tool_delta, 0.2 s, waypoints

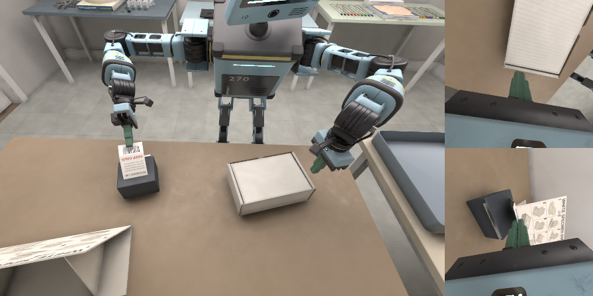R -293 523 463, 24 42 -88, 11 -91 -40, 0. L 306 527 376, -9 100 1, -24 -4 97, 0. Base. Camera 667, 2 76 65, 100 -3 0

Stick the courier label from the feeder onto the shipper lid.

R500537481500499500501 L500500500501500501500 B500500500
